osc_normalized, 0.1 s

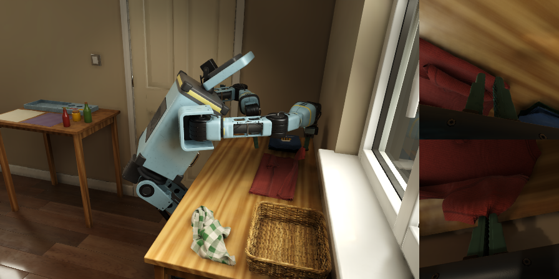R 659 -110 899, -1 -1 -100, 39 92 -1, 3. L 431 26 859, 20 -3 -98, 16 99 0, 14. Base. Camera -90 -1488 1508, 15 92 -37, 99 -15 3

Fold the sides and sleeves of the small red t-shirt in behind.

[0.006, 0.004, 0.017, 0.000, 0.000, 0.000, 1.00, 0.000, 0.000, 0.000, 0.000, 0.000, 0.000, 0.75, 0.000, 0.000, 0.000]
